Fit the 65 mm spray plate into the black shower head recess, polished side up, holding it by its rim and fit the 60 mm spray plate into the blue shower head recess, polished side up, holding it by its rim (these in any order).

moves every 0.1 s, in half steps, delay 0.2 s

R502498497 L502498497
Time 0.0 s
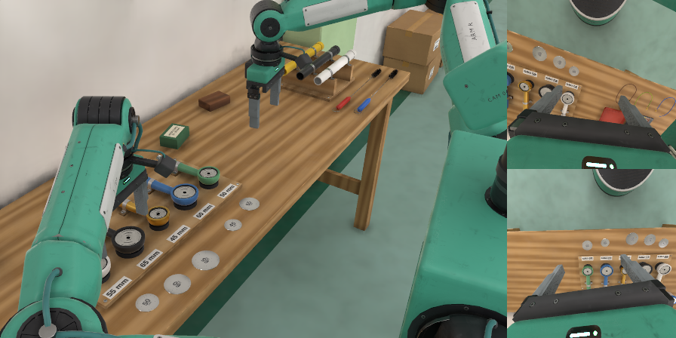C535 R505647514500600501461500408110e597571517 L444652417501600500460501408110e452614326

hold
R506496502500502500500
R514496511502508501500
R522494520503512500500
R531494525503516500500
R541496532504520501500
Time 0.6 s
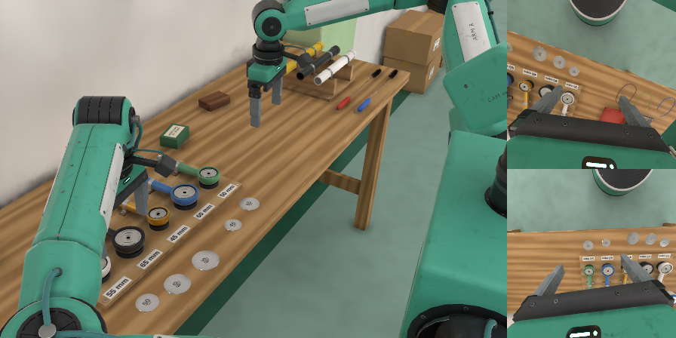C535 R506647515499600501458500409110e599572517 L444652417501600500460501408110e452614326

R548498539504524501500
R554500541503528500500e544510502
R559504542503530500500e547514502
R564508541503532500500e552524506 L500498497
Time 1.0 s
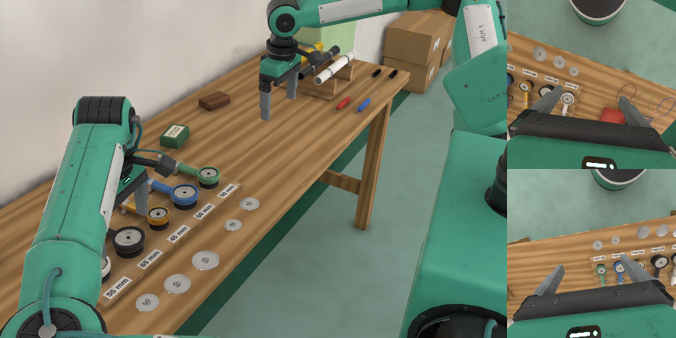C535 R516647524499600504443502418110e611575518 L444652417501600500460501408110e452614326

R568514539500536500500e558532508
R569522535499538502500
R569530529497538500500
R563538520497536498500
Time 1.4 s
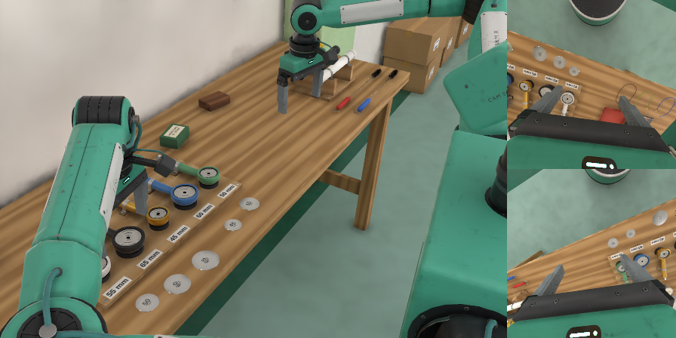C535 R530650533499600504423502436110e625583520 L444652417501600500460501408110e452614326

R557544512497536498500e545558508
R549550503496536499500e541570510
R538556494493534499500e530574511
R527558486491530498500e518576512
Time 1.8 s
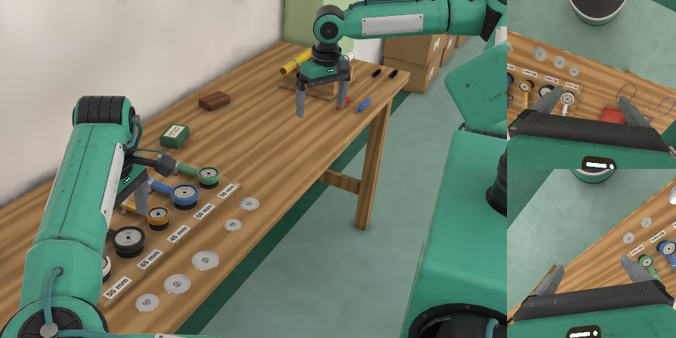C535 R542657538500600502410501456110e634592521 L444652417501600500460501408110e452614326

R514560476493528497500e510580513
R502558468494526498500e499590514
R490556461494522498500e490592515
R479550455497518498500e476586517
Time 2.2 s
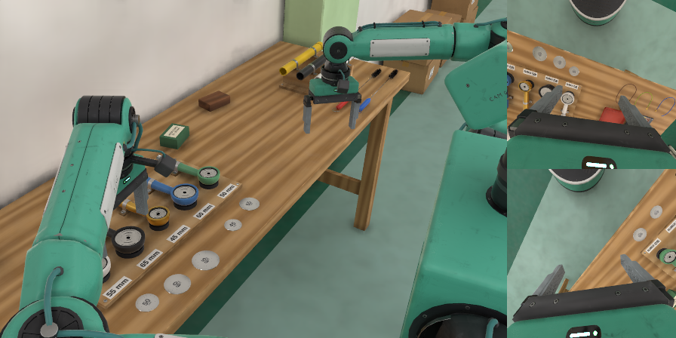C535 R548670536500600496402499479110e639608523 L444652417501600500460501408110e452614326

R470548451497516498500e468586515
R463538450498514499500e460576514
R459530449500510497500e453564514
R454522448501508498500e447560512
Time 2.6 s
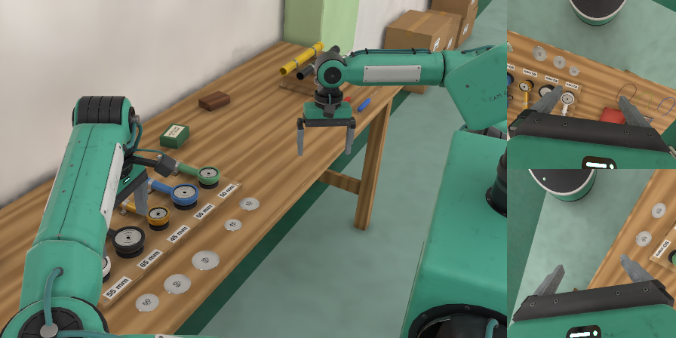C535 R543682527500600492400500495110e636625526 L444652417501600500460500408110e452614326

R454518448503506500500e446548510
R458514451504506501500e445538508
R459506455506504499500e445530508
R463502457506504499500e444524506
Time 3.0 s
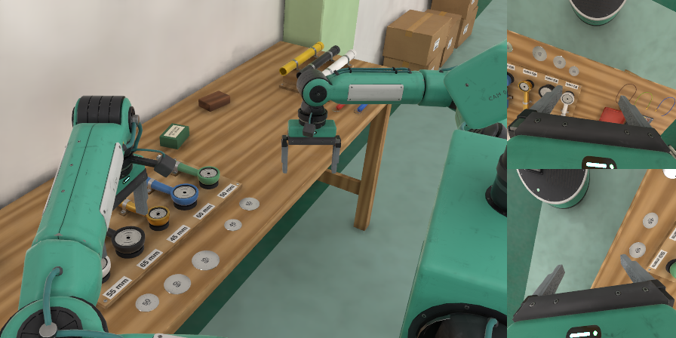C535 R534689517501600492400501502110e626637528 L444652417501600500460500408110e452614326

R465500464506502502500e451520504
R469498468506502502500e456514503
R477496471504502501500e462508503
R482494475504502501500e468506502
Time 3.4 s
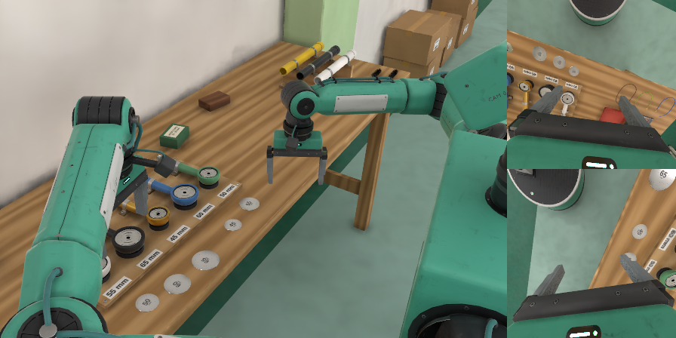C535 R525690508501600496400501505110e615642529 L444652417501600500460500408110e452614326

R487496484504500501500e476506501
R492498491e480506499
R497498495e492500501
Re493502499
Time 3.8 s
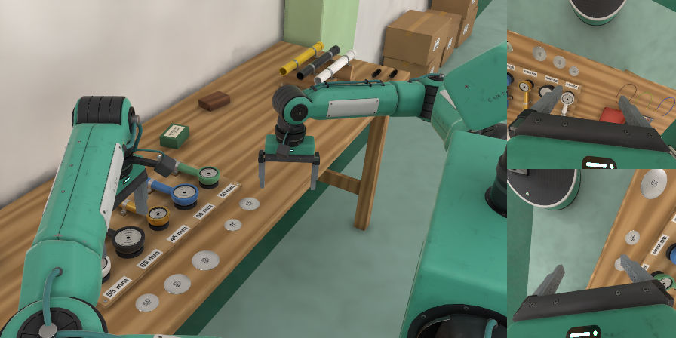C535 R520689504500600500400500506110e609643530 L444652417501600500460500408110e452614326

hold
hold
hold
hold
